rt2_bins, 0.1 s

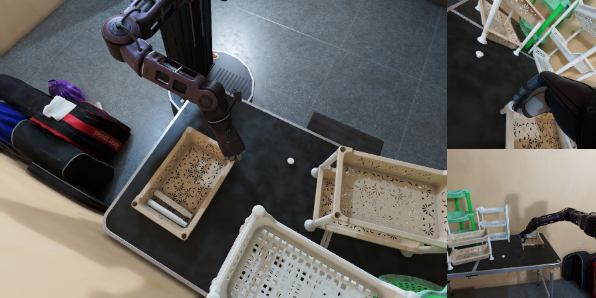R 407 -527 772, 7 -2 -100, 87 -50 7, 3, tips 13 30 104, 20 45 106, 5 46 105, -8 34 55, -18 32 50. Camera 506 -802 1475, -18 35 -92, 88 48 1

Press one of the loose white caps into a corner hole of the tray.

0 128 128 128 126 128 128 253 129 129 128 128 128 128 128 127 128 128 128 128 128 128 128
